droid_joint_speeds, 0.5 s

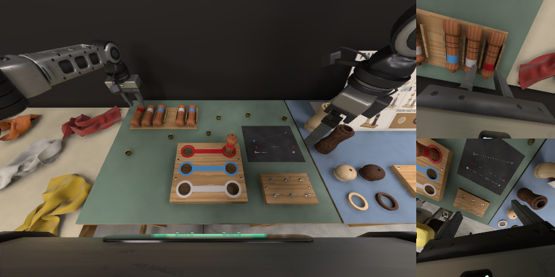R joints 84 74 -73 126 95 -99 12, 339 -292 212, 0 0 -100, 65 -76 0, 110. L joints 83 35 -96 51 93 -76 -164, 586 313 78, 3 -2 -100, 0 100 -2, 39. Torso joints 473. Base. Head 0 55. Camera 112 0 485, 57 0 -82, 0 -100 0

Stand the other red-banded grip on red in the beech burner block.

[0.00, 0.00, 0.00, 0.00, 0.00, 0.00, 0.00, 0.00, -0.02, -0.10, 0.01, -0.23, 0.03, -0.06, -0.11, 0.65, 0.000, 0.000, 0.000, 0.000, 0.00, 0.00]
